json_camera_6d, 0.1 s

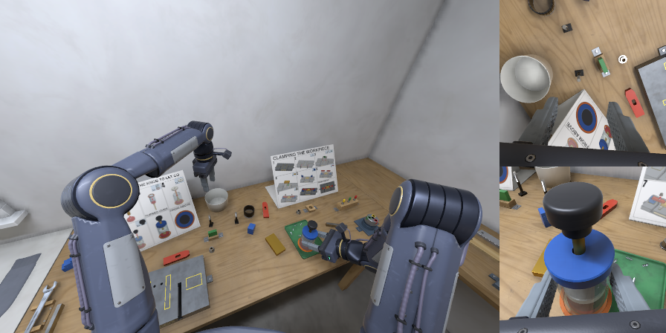R 244 295 687, -63 6 77, 68 -43 59, 56. L -165 69 679, 0 82 58, -19 56 -80, 54. Base. Camera 749, 0 -81 -58
{"right": {"position": [0.244, 0.295, 0.687], "rotation": [-0.369, -0.900, -0.233, 0.680, -0.432, 0.593], "gripper": 0.056}, "left": {"position": [-0.165, 0.069, 0.679], "rotation": [0.981, 0.115, -0.157, -0.195, 0.565, -0.802], "gripper": 0.054}, "base": [0.000, 0.000, 0.000]}

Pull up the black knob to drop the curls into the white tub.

{"right": {"position": [0.253, 0.294, 0.688], "rotation": [-0.364, -0.902, -0.231, 0.687, -0.428, 0.587], "gripper": 0.048}, "left": {"position": [-0.168, 0.065, 0.680], "rotation": [0.990, 0.082, -0.116, -0.142, 0.568, -0.810], "gripper": 0.054}, "base": [0.000, 0.000, 0.000]}
